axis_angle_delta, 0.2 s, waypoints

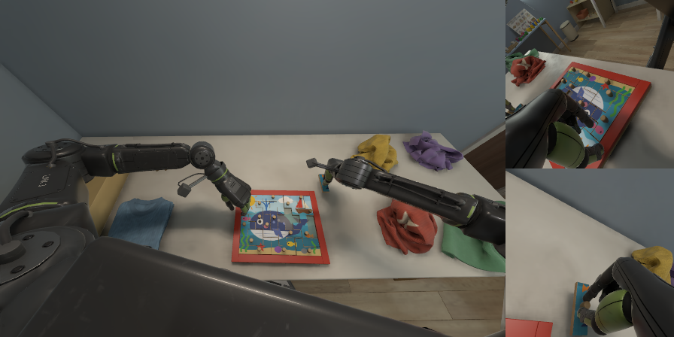R 491 -169 62, 1 0 -100, 99 -12 0, 2, tips 15 33 125, 16 56 126, 6 44 72, -10 41 64, -21 39 58. L 292 120 69, -8 -2 -100, 26 96 -4, 15, tips 15 -26 125, 15 -68 126, 7 -44 74, -10 -41 65, -22 -39 59. Base. Camera 94 17 605, 57 14 -81, 24 -97 0

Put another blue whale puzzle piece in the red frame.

right position: -0.9 0.2 1.9; rotation: -0.06 -0.01 1.00 9.0; gripper: 0.0; thumb: 0.0 0.4 0.0; index: 0.0 -0.4 -0.1; middle: 0.0 0.0 0.0; ring: 0.0 0.0 0.0; little: 0.0 0.0 0.0
left position: 2.3 3.2 0.0; rotation: 0.01 -0.03 1.00 16.0; gripper: 1.5; thumb: 0.0 0.1 0.0; index: 0.0 0.0 0.0; middle: 0.0 0.0 0.0; ring: 0.0 0.0 0.0; little: 0.0 0.0 0.0
base: 0.0 0.0 0.0
